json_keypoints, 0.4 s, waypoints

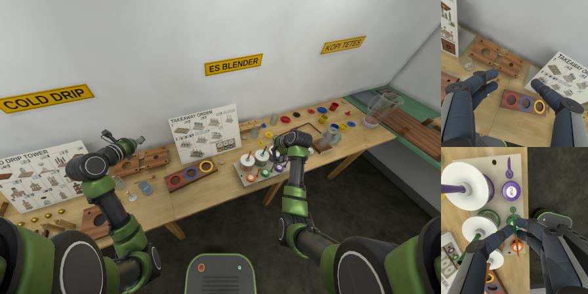R 600 -301 164, -5 -2 -100, -94 -35 5, 0, tips 0 -9 145, 12 9 146, -12 8 147. L 525 364 364, 63 25 -74, 59 -77 25, 55, tips 0 37 145, 12 -35 147, -12 -35 147. Base. Head 0 52. Camera 109 0 896, 62 0 -79, 0 -100 0
{"right": {"points": [605.8, -299.3, 283.5, 609.6, -297.9, 163.2, 590.4, -305.1, 164.2], "thumb": [0.0, -8.7, 144.9], "index": [11.5, 9.2, 146.2], "middle": [-11.5, 8.4, 146.5]}, "left": {"points": [449.5, 334.6, 452.5, 547.2, 335.5, 373.4, 502.9, 392.8, 354.7], "thumb": [0.0, 36.5, 145.0], "index": [11.5, -35.3, 146.8], "middle": [-11.5, -35.5, 146.6]}, "base": [0.0, 0.0, 0.000], "head": [-0.001, 0.901]}

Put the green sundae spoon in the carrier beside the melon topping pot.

{"right": {"points": [605.8, -299.3, 273.9, 609.6, -298.0, 153.6, 590.9, -304.9, 154.6], "thumb": [0.0, -1.4, 141.2], "index": [11.5, 2.7, 143.7], "middle": [-11.5, 1.4, 143.8]}, "left": {"points": [449.4, 334.5, 452.7, 547.2, 335.1, 373.6, 502.5, 392.9, 354.8], "thumb": [0.0, 36.7, 145.0], "index": [11.5, -35.7, 146.9], "middle": [-11.5, -35.8, 146.7]}, "base": [0.1, -0.1, 0.000]}
